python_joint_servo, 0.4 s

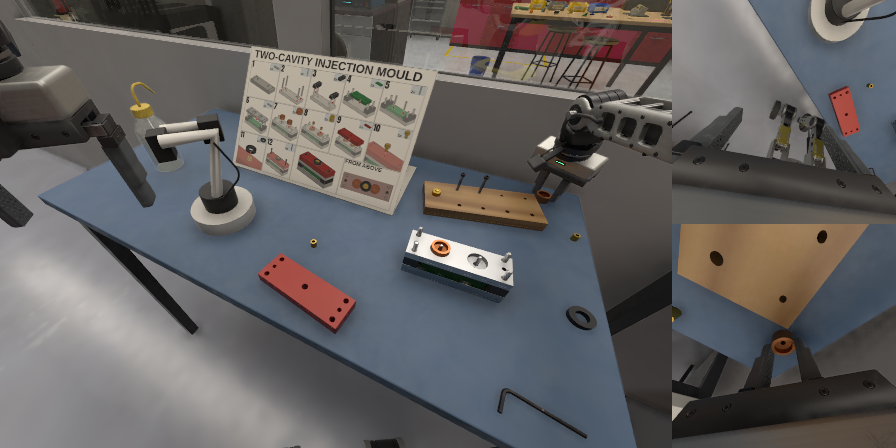R joints 89 44 -110 35 -85 68 -126, 578 -533 864, 13 -22 -97, 87 49 0, 30. L joints 120 62 -95 118 -67 103 -111, 349 250 1071, 0 0 -100, 20 -98 0, 110. Torso joints 379. Base. Camera 121 -5 1254, 70 -5 -71, -6 -100 0
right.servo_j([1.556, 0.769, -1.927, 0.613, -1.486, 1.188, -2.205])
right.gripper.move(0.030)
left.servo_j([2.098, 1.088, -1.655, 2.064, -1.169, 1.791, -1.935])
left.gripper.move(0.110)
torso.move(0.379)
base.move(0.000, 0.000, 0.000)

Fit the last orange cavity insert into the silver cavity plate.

right.servo_j([1.601, 0.794, -1.932, 0.668, -1.503, 1.218, -2.181])
right.gripper.move(0.020)
left.servo_j([2.098, 1.089, -1.655, 2.065, -1.169, 1.791, -1.934])
